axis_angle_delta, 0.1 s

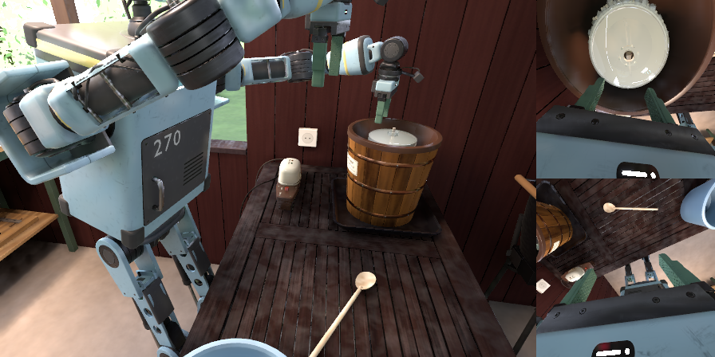R 430 38 561, 0 0 -100, 0 -100 0, 110. L 511 512 355, -1 1 -100, -12 -99 -1, 71. Base. Camera 585 -594 675, -36 81 -47, 92 40 0

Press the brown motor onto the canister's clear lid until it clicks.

right position: 0.0 0.0 0.0
left position: -4.2 0.1 -0.1; rotation: -0.01 0.01 -1.00 9.6; gripper: 7.7
base: 0.0 0.0 0.0
